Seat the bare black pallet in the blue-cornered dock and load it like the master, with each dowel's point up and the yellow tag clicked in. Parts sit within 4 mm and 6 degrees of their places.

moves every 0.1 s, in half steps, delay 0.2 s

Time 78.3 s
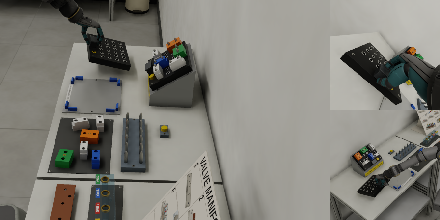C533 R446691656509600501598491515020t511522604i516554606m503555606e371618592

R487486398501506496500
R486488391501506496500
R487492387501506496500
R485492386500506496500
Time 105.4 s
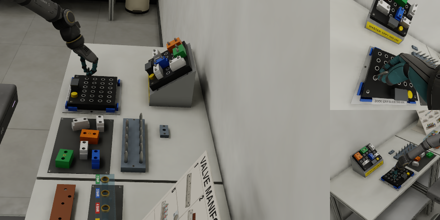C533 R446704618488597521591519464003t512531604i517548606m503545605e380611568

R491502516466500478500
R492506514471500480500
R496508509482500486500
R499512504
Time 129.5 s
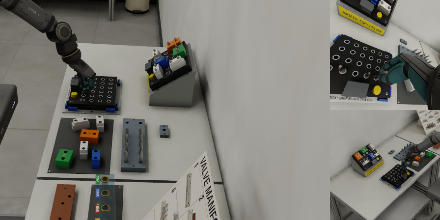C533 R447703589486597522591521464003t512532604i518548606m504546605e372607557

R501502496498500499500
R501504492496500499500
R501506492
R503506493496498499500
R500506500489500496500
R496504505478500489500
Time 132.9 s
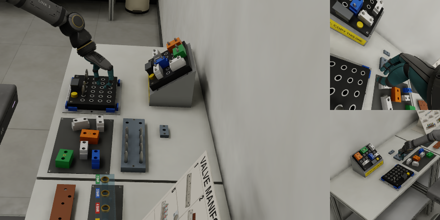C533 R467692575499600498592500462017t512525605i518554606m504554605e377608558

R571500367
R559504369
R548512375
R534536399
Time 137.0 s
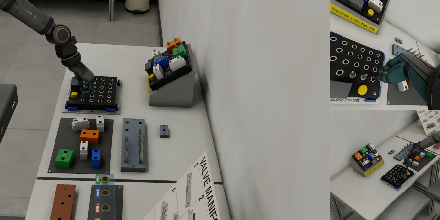C533 R448701581487597521591520464003t512531605i519546606m504546605e370606554

R498502499501500503500
hold
R501500498
hold
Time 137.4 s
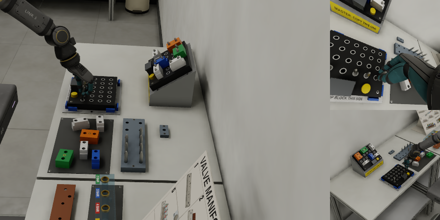C533 R448703581486597522591521464003t512531605i519546606m504546605e370606554

hold
R502502494503502493500
R501504492504502489500
R501506492504502489500
R500506494501502492500
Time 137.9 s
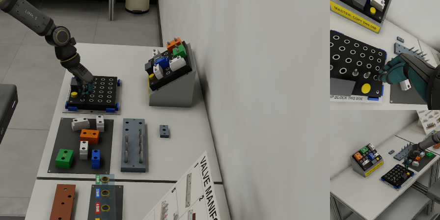C533 R448703581486597522591521464003t512531605i519546606m504546605e370606554

R498506499490502492500
R495504507481500488500t503507498
R490504513469500481500
R491504516464500477500
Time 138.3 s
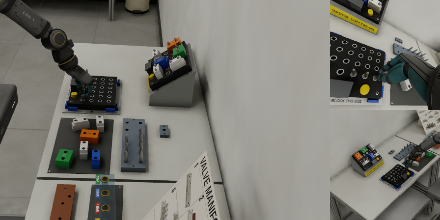C533 R448704580492597523591516463003t512531605i519546606m504546605e369606554

R494506515471500480500
R498508510482500486500
R500512504490500492500
R500512500
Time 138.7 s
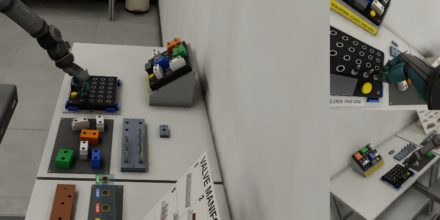C533 R447705582502600506592501462003t513531605i519546607m504546605e370606556

R500510500
hold
hold
hold
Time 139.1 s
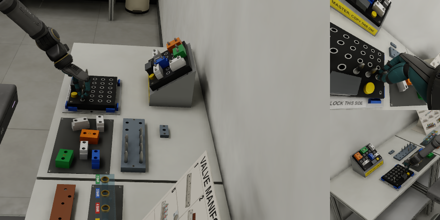C533 R447707582505600502592496462003t513531605i519546607m504546605e372607558

hold
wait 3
R503502499
hold
hold
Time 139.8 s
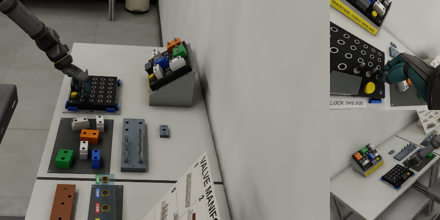C533 R447707583506600502592496462003t513531605i519546607m504546605e372607558

hold
R501500498t501504499i499496499
R501498498t499500500i500501500
Rt500499500m500501500
R501494498t500498500i500502500m500502500
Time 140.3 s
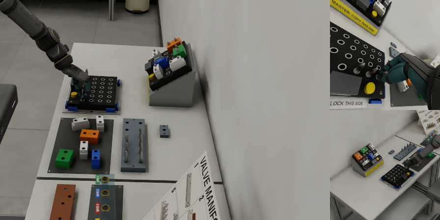C533 R447707583506600502592496462003t513531605i519546607m504546605e372607558

R501484498t501498500i500502500m500503500
R503468499t500497500i500503500m500504500
R505444498t500495499i500508499m500507500
R512424492t500497499i499506499m500505500
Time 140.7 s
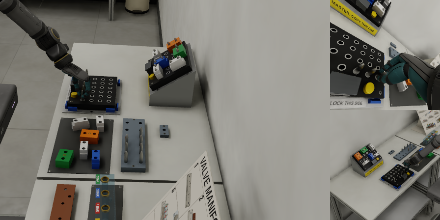C533 R447706582506600502592496462008t512528605i519548607m504548605e371606557

R535426477i499504499
R561440462501500503500
R589464445
R610482430499500504500i500499500
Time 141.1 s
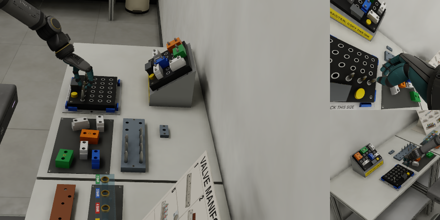C533 R449695581506600502592496462017t512525604i518554606m504553605e366605555

R619492418
R622496411497500501500
R619498403497500501500
R614500397499500502500
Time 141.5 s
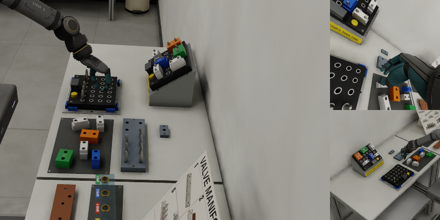C533 R466692571503600502592498462016t512525604i518554605m504553605e373607555

R610500393499500502500
R605500389499500502500
R595506392
R586514399497500501500
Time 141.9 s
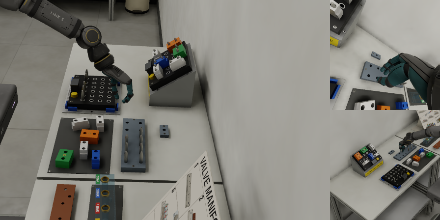C533 R484692555501600501592499462016t512525604i518553605m504553605e386611554

R567538419
R547560441
R527576465
R514580482
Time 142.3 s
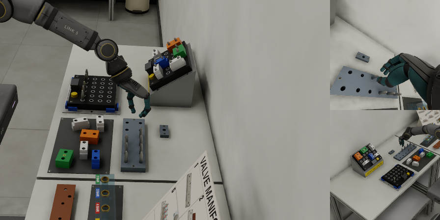C533 R497695541500600500592500462016t512525604i518553605m504553605e398617549

R505570493
R501556496
R500534500
hold
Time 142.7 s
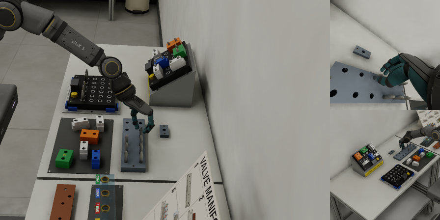C533 R499707537500600500592500462016t512525604i518553605m504553605e404623548

R498506499
hold
hold
hold
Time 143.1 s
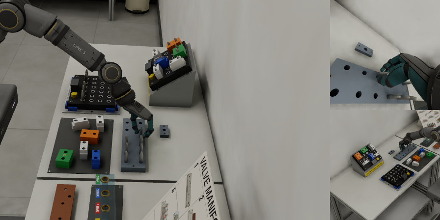C533 R499710537500600500592500462016t512525604i518553605m504553605e406624549

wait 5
Rt500504500i500494500m500496500
hold
Rt500504500i500494499m500496500
Rt500504500i500494499m500496500
Rt500504500i500494500m500496500
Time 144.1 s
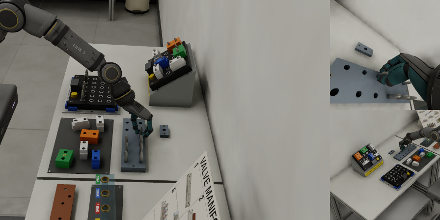C533 R499710537500600500592500462009t513528604i518549606m504550605e406624549

Rt500499500i500501500m500496500
Ri500501499m500495500
Rm500495500
Rt501506499i499493499m500500499
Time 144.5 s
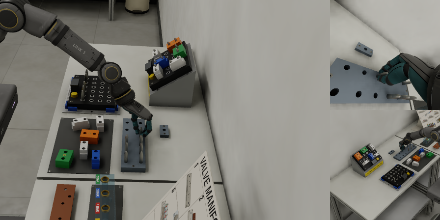C533 R499710537500600500592500462006t512528605i518547606m504546605e406624549

hold
R500492500
R500480500m500501500
R495466507502500501500
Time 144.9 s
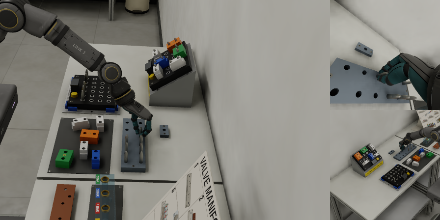C533 R499710537500600500592500462004t512529605i517546606m504545604e406624549

R490454520i500495498
R478454545505500504500
R461460577509500506500
R448470604510500508500
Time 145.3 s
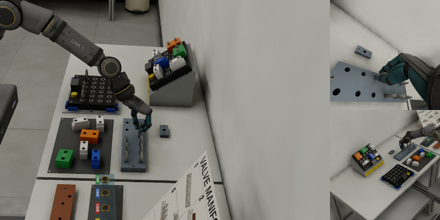C533 R498705539500600500592500462004t512529605i518545606m504545604e404622549

R437480619512500509500
R429488624512500509500
R422492624514500508500
R417496620514500508500t501506498
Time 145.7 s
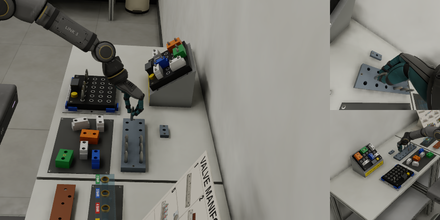C533 R490700555497600506592505462004t512529605i518545606m504545604e398617553

R415498615513500510500t501507498i499494498
R414500608512500509500
R415500599512500509500t502506498
R415500589512500509500
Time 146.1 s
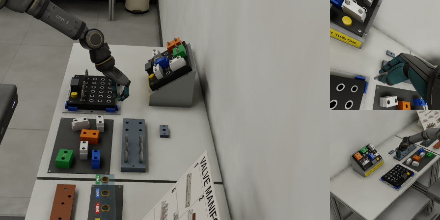C533 R477700574493599513592512462004t512529605i518546606m504545604e390613557

R418502581512500509500
R423504573510498506500
R431506565509498506500
R448510550507500505500
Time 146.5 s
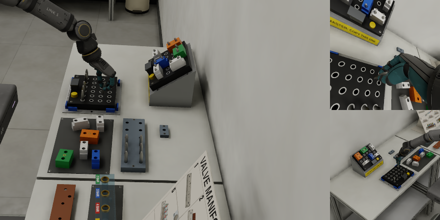C533 R463700589488598518591518463004t512529604i517546606m504545604e383610559

R466516532
R483518515
hold
hold
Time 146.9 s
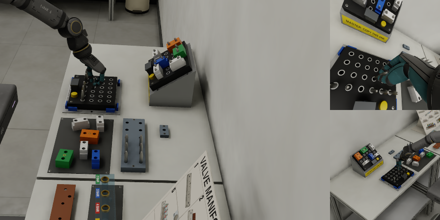C533 R455702596486597522591521464004t512529604i517546606m504545604e379609560

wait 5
R503498499
hold
hold
hold
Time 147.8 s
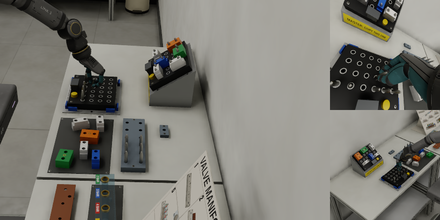C533 R455703597486597522591521464004t512529604i517546606m504545604e380609561

R500502494500502489500
R499504491499504480500
R499506491499504480500
R499506493499502487500
R498506499489500489500
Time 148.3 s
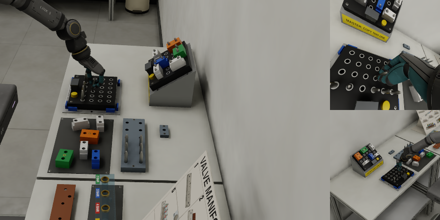C533 R455703596490597522591517463004t512529604i517546606m504545604e379609561

R496504505480500486500
R490504513469500481500
R490504515466500478500
R492506514471500480500
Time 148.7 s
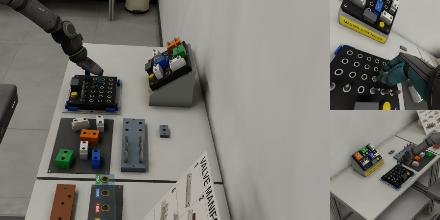C533 R455704596498598518592509462004t512529604i517546606m504545604e377608562

R496508509482500486500
R499512504490500492500
R500512500
R500510500498500499500
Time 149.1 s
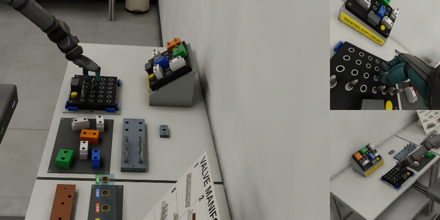C533 R454705598509600502592493462004t512529604i517546606m504545604e378610566

hold
hold
R501500498
hold
